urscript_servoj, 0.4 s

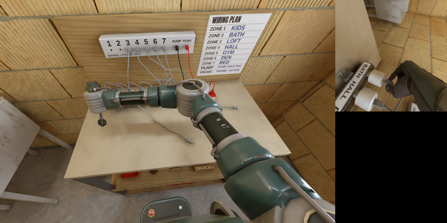R joints 77 -3 -93 78 14 -60 8, 643 227 136, 82 -29 -50, 30 95 -5, 1, tips 15 35 124, 16 59 125, 7 45 64, -10 43 57, -22 42 51. Torso joints 743. Base. Head -9 52. Camera 127 -12 578, 61 -9 -79, -15 -99 0
servoj([1.3471, -0.0461, -1.6316, 1.3565, 0.2508, -1.0426, 0.1398])
rq_move(251)
set_thumb([0.015, 0.035, 0.124])
set_index([0.016, 0.059, 0.125])
set_middle([0.007, 0.045, 0.064])
set_ring([-0.010, 0.043, 0.057])
set_little([-0.022, 0.042, 0.051])
set_torso([0.743])
set_base([0.000, 0.000, 0.0000])
set_head([-0.1516, 0.9099])

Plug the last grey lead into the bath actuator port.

servoj([1.3173, -0.0430, -1.6148, 1.3516, 0.2320, -1.0410, 0.1232])
rq_move(255)
set_thumb([0.018, 0.053, 0.118])
set_index([0.019, 0.040, 0.118])
set_little([-0.021, 0.042, 0.051])
set_base([0.000, 0.000, -0.0002])
set_head([-0.1528, 0.9094])
